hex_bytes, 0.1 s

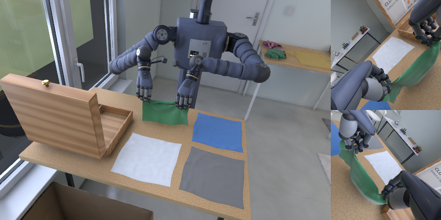R -34 614 954, 0 100 -1, 16 -1 -99, 0, tips 14 50 120, 19 56 126, 3 57 125, -13 50 122, -28 52 109. L 132 614 909, 0 100 -1, 43 1 90, 0, tips 16 -41 123, 22 -57 125, 4 -56 125, -13 -51 122, -27 -54 110. Base. Camera 1569, 5 58 81, 100 -9 0

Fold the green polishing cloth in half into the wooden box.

7F48167B7800800800FFF8008008008008008008008008008008008008008008007F37E17B7800800800FFF800800800800800800800800800800800800800800800800800800
